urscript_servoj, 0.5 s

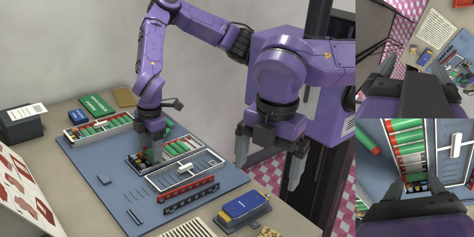R joints 127 39 45 107 91 77 -147, 488 -187 849, 0 0 -100, 4 100 0, 65. L joints 145 38 47 85 -13 -112 84, 522 256 1067, 0 0 -100, 27 -96 0, 94. Torso joints 646. Base. Camera 990 600 1505, -52 -68 -51, -80 61 0
servoj([2.2105, 0.6735, 0.7894, 1.8614, 1.5965, 1.3424, -2.5737]) # right
rq_move(79) # right
servoj([2.5276, 0.6698, 0.8176, 1.4859, -0.2342, -1.9564, 1.4578]) # left
rq_move(0) # left
set_torso([0.646])
set_base([0.000, 0.000, 0.0000])

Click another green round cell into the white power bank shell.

servoj([2.1814, 0.6694, 0.7833, 1.8629, 1.5824, 1.3105, -2.5503]) # right
rq_move(106) # right
set_base([0.000, 0.000, -0.0002])
